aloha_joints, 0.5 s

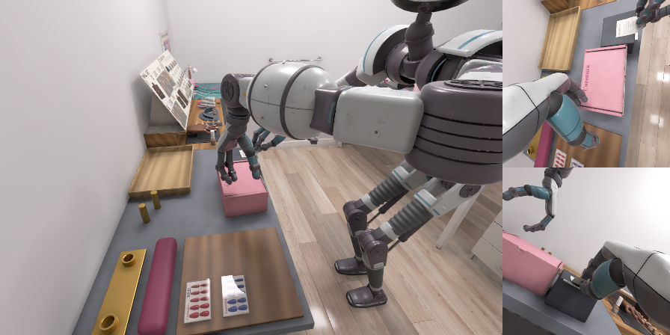R joints 55 50 -64 135 -36 -63 81, 625 -78 898, 73 14 -67, 66 12 74, 0, tips 22 49 153, 30 65 155, 6 66 153. L joints 123 50 -98 105 84 -79 13, 695 226 962, -29 40 -87, -69 54 48, 81, tips 22 -7 153, 30 -108 155, 6 -109 154. Torso joints 426. Base. Camera 696 833 1375, -4 -84 -54, -100 4 0
[2.147, 0.871, -1.710, 1.828, 1.458, -1.371, 0.233, 0.68, 0.022, -0.007, 0.153, 0.030, -0.108, 0.155, 0.006, -0.109, 0.154, 0.957, 0.875, -1.113, 2.359, -0.620, -1.102, 1.406, 0.00, 0.022, 0.049, 0.153, 0.030, 0.065, 0.155, 0.006, 0.066, 0.153, 0.426, 0.000, 0.000, 0.000]

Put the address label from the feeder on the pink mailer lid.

[2.147, 0.871, -1.710, 1.828, 1.458, -1.371, 0.232, 0.68, 0.022, -0.007, 0.153, 0.030, -0.109, 0.155, 0.006, -0.108, 0.154, 1.020, 0.861, -1.096, 2.394, -0.570, -1.136, 1.360, 0.00, 0.022, 0.056, 0.151, 0.030, 0.058, 0.152, 0.006, 0.065, 0.153, 0.426, 0.000, 0.000, 0.000]
